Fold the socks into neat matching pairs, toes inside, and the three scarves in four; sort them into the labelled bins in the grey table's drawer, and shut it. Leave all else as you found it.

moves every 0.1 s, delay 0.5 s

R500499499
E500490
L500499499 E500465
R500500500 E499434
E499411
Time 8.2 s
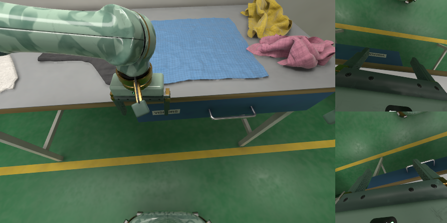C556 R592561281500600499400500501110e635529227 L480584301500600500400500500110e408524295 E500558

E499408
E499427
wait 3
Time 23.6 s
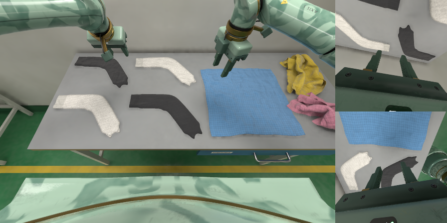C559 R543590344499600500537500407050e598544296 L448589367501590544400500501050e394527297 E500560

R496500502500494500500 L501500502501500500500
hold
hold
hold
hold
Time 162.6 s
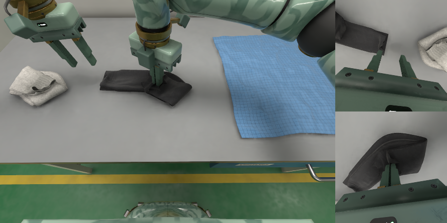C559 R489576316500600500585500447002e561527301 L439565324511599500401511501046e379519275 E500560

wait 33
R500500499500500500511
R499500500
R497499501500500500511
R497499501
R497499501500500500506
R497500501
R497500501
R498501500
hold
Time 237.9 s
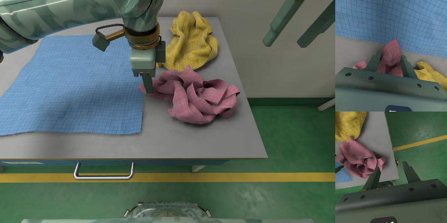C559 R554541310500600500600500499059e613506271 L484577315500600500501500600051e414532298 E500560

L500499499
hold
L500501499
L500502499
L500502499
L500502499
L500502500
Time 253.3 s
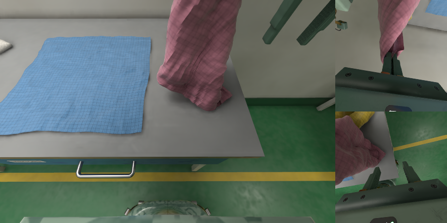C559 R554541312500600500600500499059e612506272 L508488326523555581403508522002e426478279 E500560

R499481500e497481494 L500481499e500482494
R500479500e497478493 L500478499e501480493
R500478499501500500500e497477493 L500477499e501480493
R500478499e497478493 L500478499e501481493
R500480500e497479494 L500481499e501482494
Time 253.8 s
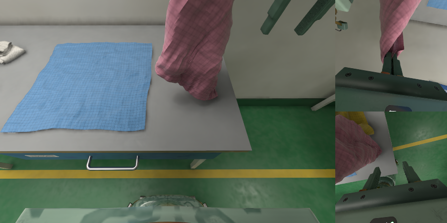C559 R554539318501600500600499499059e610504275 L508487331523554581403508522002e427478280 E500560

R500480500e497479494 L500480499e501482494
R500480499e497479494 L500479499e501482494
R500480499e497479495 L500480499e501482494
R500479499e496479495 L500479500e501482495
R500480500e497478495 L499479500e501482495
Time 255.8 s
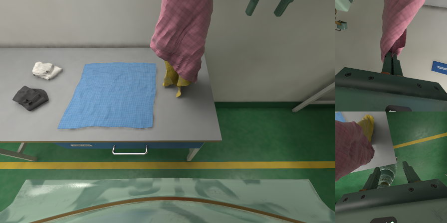C559 R554541340500600500600500499059e601503287 L508489354523554581403508522002e431484291 E500560

R500491500e498488499 L500490500e500491500
R500496500e499494500 Le500498501
hold
hold
R500498499500500500500 L499498499
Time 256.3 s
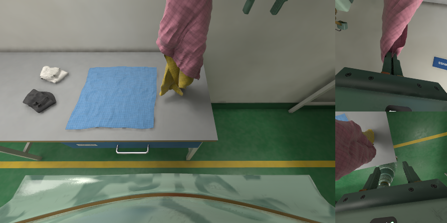C559 R554543344500600500600500499059e599503289 L508491358523555580403508522002e431487294 E500560

hold
hold
hold
B500502500
B500505500
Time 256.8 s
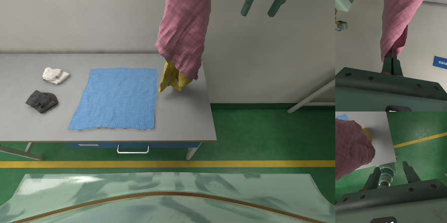C559 R554544345500600500600500499059e599503289 L508491359523555580403508522002e431488294 E500560

B500509500
B500513500
B500516500
B500520500
B501524500
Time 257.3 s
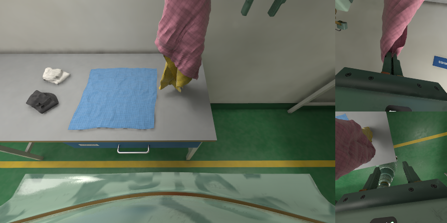C559 R554544345500600500600500499059e599503289 L508491359523555580403508522002e431488294 E500560

B501527500
B500530500
B500534500
B500537499
B501540499
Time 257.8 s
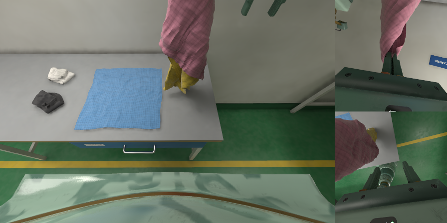C559 R554544345500600500600500499059e599503289 L508491359523555581403508522002e431488294 E500560

B501544500
B501546500
B500549500
B500551500
B501554500
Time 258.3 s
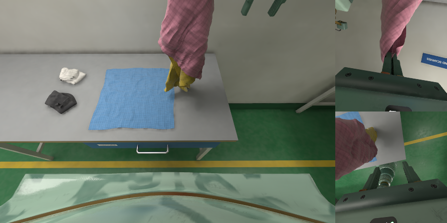C559 R554544345500600500600500499059e599503290 L508491359523555581403508522002e431488295 E500560

B501556500
B500558500
B500559500
B501560499
B501562499
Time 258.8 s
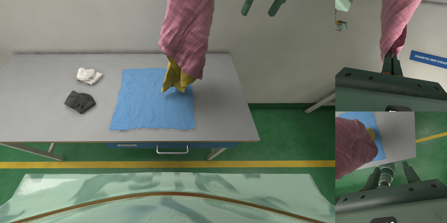C559 R554544345500600500600500499059e599503290 L508491359523555581403508522002e431488295 E500560

B501564500
B501565500
B501565500
B501565500
L501499499 B501566500
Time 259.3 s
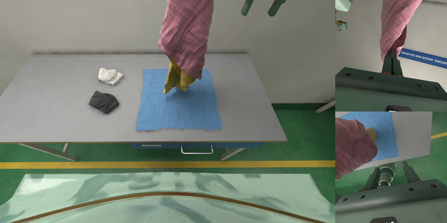C559 R554544345500600500600500499059e599503289 L508491359523555581403508522002e431488294 E500560

B500566499
B500566499
B501565500
R500499499 B501565500
B501564500
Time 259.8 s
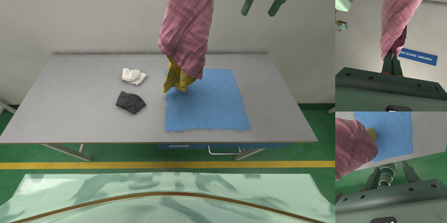C559 R554544345500600500600500499059e599503289 L508491359523555580403508522002e431488294 E500560

B501563500
B501561500
B501560500
B500559500
B500557499
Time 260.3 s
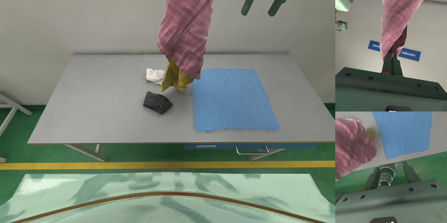C559 R554544345500600500600500499059e599503289 L508491359523555580403508522002e431488294 E500560

B501555499
B501552500
B501550500
B500548500
B500545500
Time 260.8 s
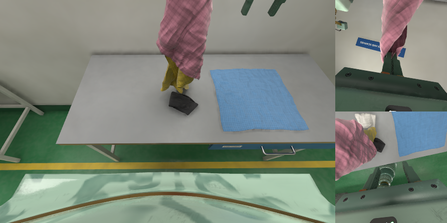C559 R554544345500600500600500499059e599503289 L508491359523555580403508522002e432488294 E500560

B500542500
B501539500
B501536500
B500532500
B500529500
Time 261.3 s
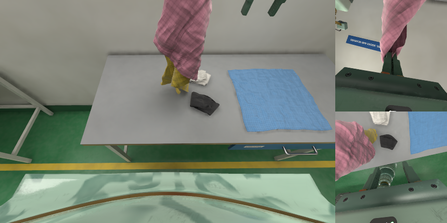C559 R554544345500600500600500499059e599503289 L508491359523555580403508522002e432488294 E500560

B501526500
B501522499
B500518500
B500514500
B500511500
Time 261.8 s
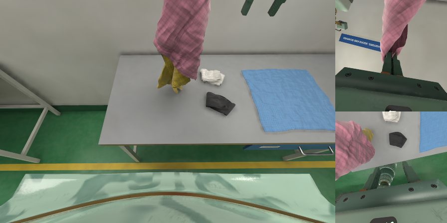C559 R554544345500600500600500499059e599503289 L508491359523555580403508522002e432488294 E500560

B500507500
B500504500
hold
hold
hold
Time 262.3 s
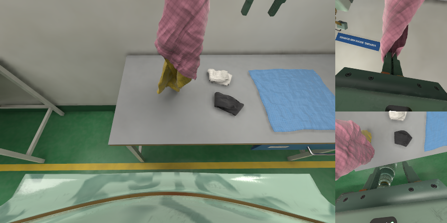C559 R554544345500600500600500499059e599503289 L508491359523555580403508522002e432488294 E500560

hold
hold
E500497
E500481
E500452
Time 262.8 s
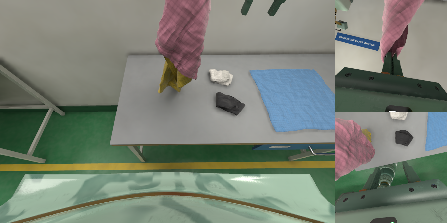C559 R554544345500600500600500499059e599503289 L508491359523555580403508522002e431488294 E500560

E500422
E500404
E500406
E500429
hold
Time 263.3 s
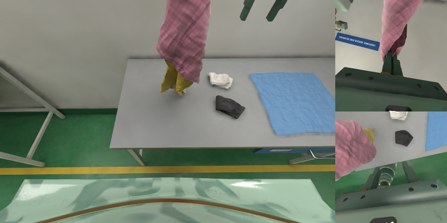C555 R554545344500600500600500499059e599505288 L508493358523555580403508522002e431489293 E500556

hold
hold
hold
hold
hold
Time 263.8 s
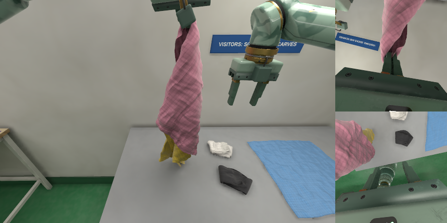C530 R554555339500600500600500500059e599514284 L508503353522555581403508522002e431499288 E500531

hold
hold
hold
hold
hold
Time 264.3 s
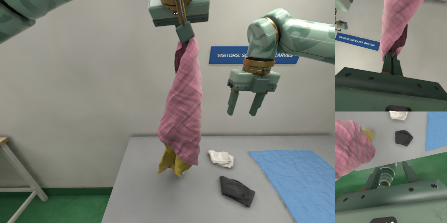C529 R553556339500600500600500500059e599515284 L508503353522555581403508522002e431500288 E500530

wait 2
R502499501502497503500
R505500504503493505500
R507500504503492506500
R507500504504492507500
R507501505505491507500
R506502505504491507500
R506502504504491508500
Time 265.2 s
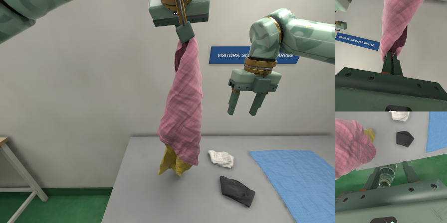C529 R555556340496600502600504505059e601516283 L508503353522555581403508522002e431500288 E500530

R507502504505491508505
R507502505505490508500
R506504505505490508500
R506504504505490508500
R506504504505489508500
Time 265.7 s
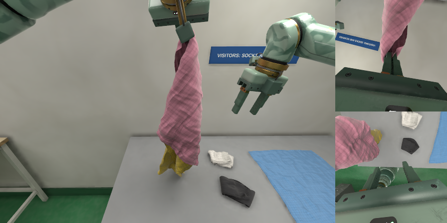C529 R558557343482598507596516522059e607521280 L508503353522555581403508522002e431500288 E500530

R506505504505489509500
R505506504505489509500
R505506504505489509500
R504506503505489509504
R503506503506489509500
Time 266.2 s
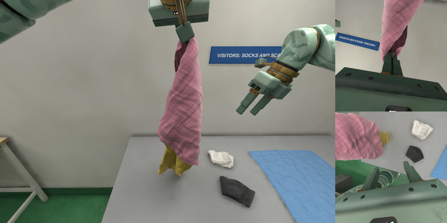C529 R562559345465593510586528543064e613528277 L508503353522555581403508522002e431500288 E500530

R503507503506489509500
R502508502505489509500
R501508502505489509500
R501508502505488510500
R500508502506489510503
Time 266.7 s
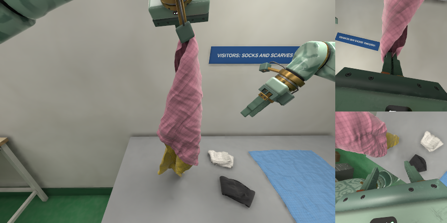C529 R564563348447584508568537563068e615534276 L508503353522555581403508522002e431500288 E500530

R499508502507490509500
R499509501508492509500
R499510502510494509500
R499512502511495509500
R499513502510495509500
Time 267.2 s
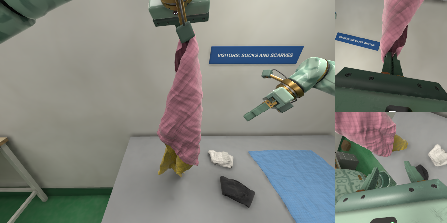C529 R564568349431572502545540580071e615540277 L508503353522555581403508522002e431500288 E500530

R499515502510495509500
R499516502510495509500
R499516501510495509500
R499516501509495508500
R499517501509495508500
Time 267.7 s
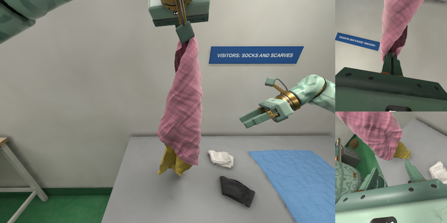C529 R564574350419559503527531591071e616548276 L508503353522555581403508522002e431500288 E500530

R499518501509495508500
R499517500509495508500
R499516500508496507500
R499517500508496507500
R499516500507496507500
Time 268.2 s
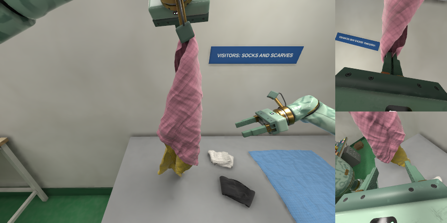C529 R563584351410543504512518598071e615557276 L508503353522555581403508522002e431500288 E500530

R499514499506496506500
R499508499504498503500
hold
hold
hold
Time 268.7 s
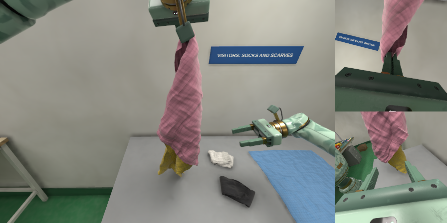C529 R562593352404528501502504600071e610565279 L508503353522555581403508522002e431500288 E500530

hold
hold
hold
hold
R496505497500502499503
R492511495500504498506
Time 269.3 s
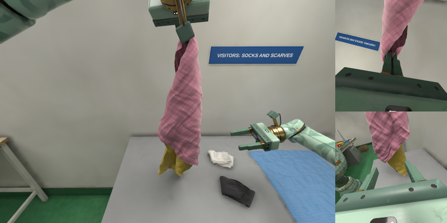C529 R562595351403526500500500600071e608566280 L508503353522555581403508522002e431500288 E500530

R490514494499506498500
R488515493499507498505
R487517493499508498500
R486518495499509498505
R484520496499509497500
R483520496499509497506e507504488
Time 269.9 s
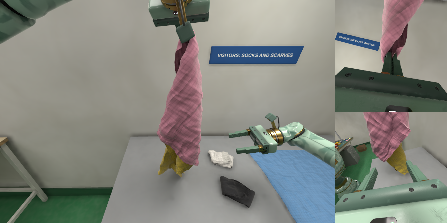C529 R559600350404528505505501600077e612569275 L508503353522555581403508522002e431500288 E500530

R483520497499510497500
R483521498499510497506
R482521499499511497500
R481521499499511496506
R481521500499511496500
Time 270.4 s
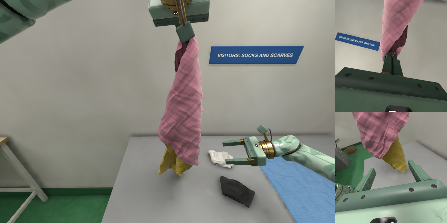C529 R550610347408533520522501598093e617573267 L508503353522555581403508522002e431500288 E500530

R480522501499511496505
R480521502499510497500
R480519503500509497500
R479518505500506498500
R478517509
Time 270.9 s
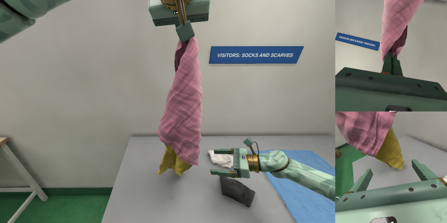C529 R540622346416539537541501591105e617577264 L508503353522555581403508522002e431499288 E500530

R479517513
R480516515
R480514515
R480512514
R482511512
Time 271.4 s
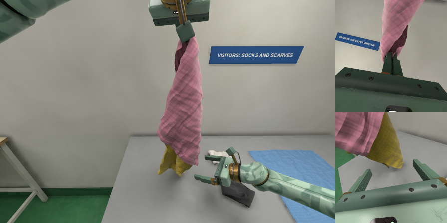C529 R528633349423542548552500585110e611581269 L508503353522555581403508522002e431499288 E500530

R483511511
R483509510
R485508509
R487507508
R488506506
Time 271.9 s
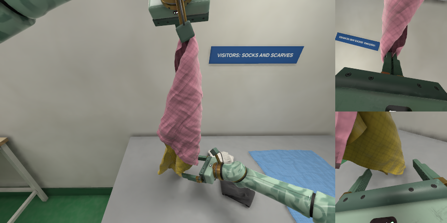C529 R517640357423542547552500585110e598589276 L508503353522555581403508522002e431499288 E500530

R493503504
hold
hold
hold
hold
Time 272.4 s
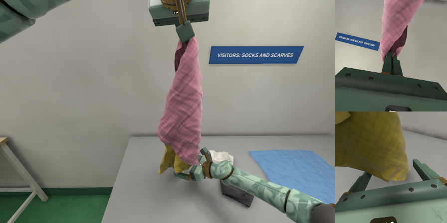C529 R509645362423542547552500585110e588592280 L508503353522555581403508522002e431499288 E500530

R500499499499500500500
hold
hold
hold
R499500500500500500480
R497501501
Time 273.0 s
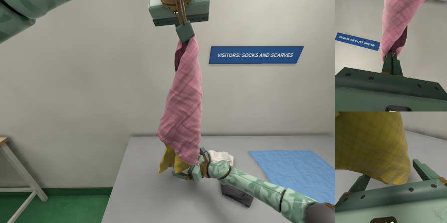C529 R508645362423542547552500585110e587592280 L508503353522555581403508522002e431499288 E500530

R496502502500500500468
R495502503
R495502502
R497501501
R499500500
hold
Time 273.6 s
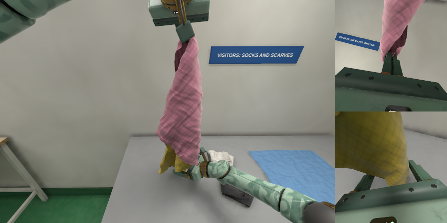C529 R507646363423543547552500585070e586593281 L508503353522555581403508522002e431499288 E500530

hold
R500499499500500500490
R500499500500500500490
R500499500501500500490
R500499500501500500490
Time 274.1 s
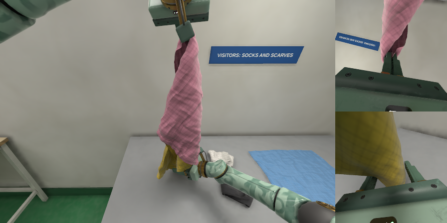C529 R506646364423543547552500585070e584593281 L508503353522555581403508522002e431499288 E500530

R500500499500500500490
R500500499500500500490
R500500499500500500490
R500500499500500500490
R500499500500500500490
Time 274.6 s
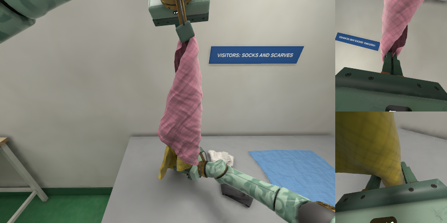C529 R506646364423542547552500585050e584593281 L508503353522555581403508522002e431499288 E500530

R500499500500500500490
R499500499500500500490
R499500499500500500490
R500499500500500500495
R500499500500500500495
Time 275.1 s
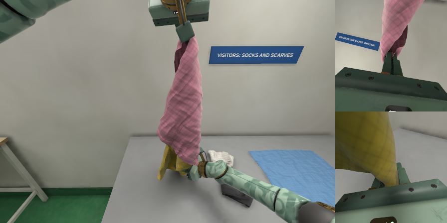C529 R506646364423542547552500585020e584593281 L508503353522555581403508522002e431499288 E500530

hold
hold
hold
hold
hold
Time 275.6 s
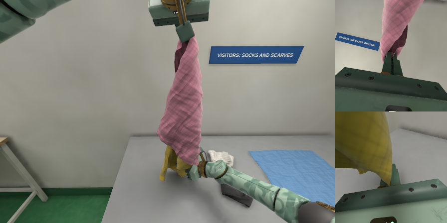C529 R506646364423542547552500585002e584593281 L508503353522555581403508522002e431499288 E500530

hold
hold
hold
hold
hold
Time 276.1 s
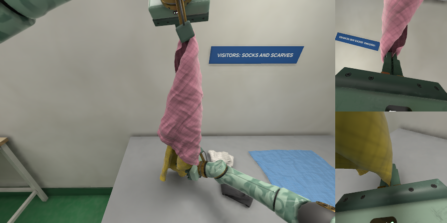C529 R506646364423542547552500585002e584593281 L508503353522555581403508522002e431499288 E500530

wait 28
R505495498 L497500499
R510491496500501500500 L494502499
R513488495 L493503499
R513486495 L492503499
R515485495500501500500 L490503499
R515484494 L490504499
R516482494 L489504499
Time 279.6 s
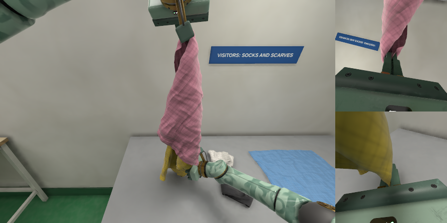C529 R507645363423542548553500585002e587592280 L507503352522555581403508522002e430500288 E500530

R517481493500501500500 L488505499
R518480493 L487506500500499500500
R517479493 L486506499
R517478494500501501500 L485507499
R518477494 L484508499
